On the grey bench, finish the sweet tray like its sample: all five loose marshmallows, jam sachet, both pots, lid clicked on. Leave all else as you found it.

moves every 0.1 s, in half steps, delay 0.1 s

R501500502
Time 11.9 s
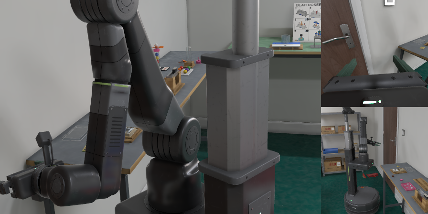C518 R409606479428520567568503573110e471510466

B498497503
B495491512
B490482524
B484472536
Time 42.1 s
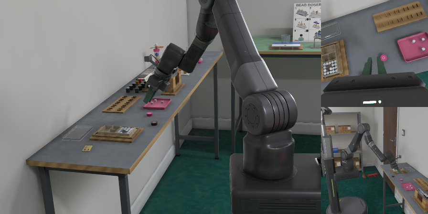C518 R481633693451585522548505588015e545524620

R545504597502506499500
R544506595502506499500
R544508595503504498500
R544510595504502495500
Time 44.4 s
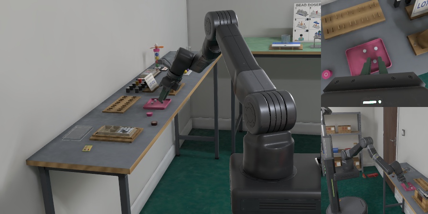C518 R493647734456586526552500586020e550553644

hold
R502498499
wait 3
R501498497500498500490
R501498497500496500500
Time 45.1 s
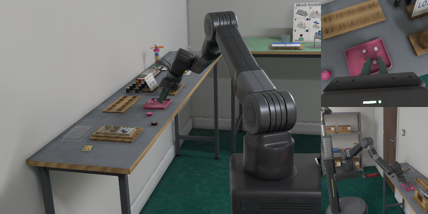C518 R493648734456586526552500586020e549554644

hold
hold
hold
hold
hold
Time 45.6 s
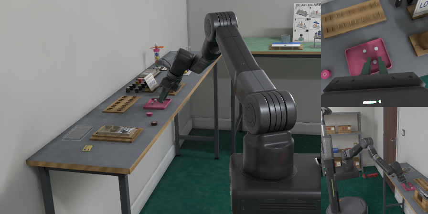C518 R493648734456586525550500587020e550554644

hold
hold
hold
R501498497500502500500
hold
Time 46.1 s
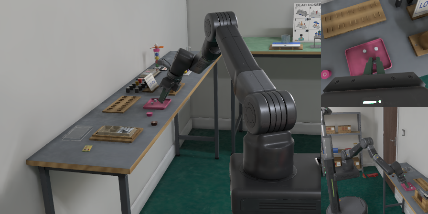C518 R493648734456586525550500586010e550554644

R502498499500502500500
R502498499
hold
hold
R501484497
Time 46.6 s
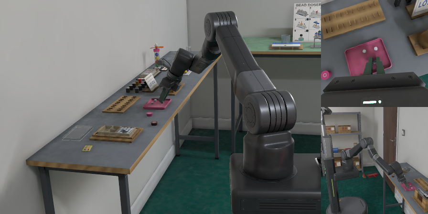C518 R493648734456586526551500586010e550554644

R499472496
R497462481501500502500
R491460461501500504500
R484462433499498506500
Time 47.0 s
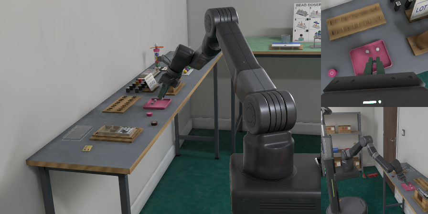C518 R492642732455586526551501586010e550550642

R479470411497498507500
R477476400496498505500
R476480398496498505500
R476484398496496505500
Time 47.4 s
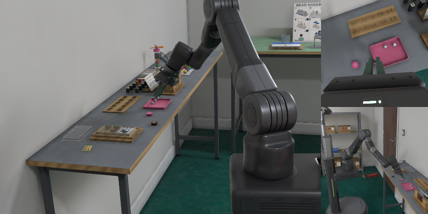C518 R487636713452584524550505586010e548536632

R476486398498496504500
R476488398
R476488398498496501500
R475490397
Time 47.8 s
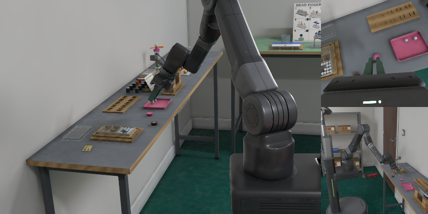C518 R482633690449583522548507587010e546524620

R475494397500496500500
R474496397502494499500
R476498398502492496500
R476502398502490496500
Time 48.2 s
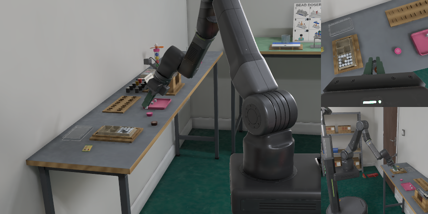C518 R476632668449583520545506589010e542516608

R476504398502490496500
R476504398503490493500
R477506405503488493500
R479512422502490496500
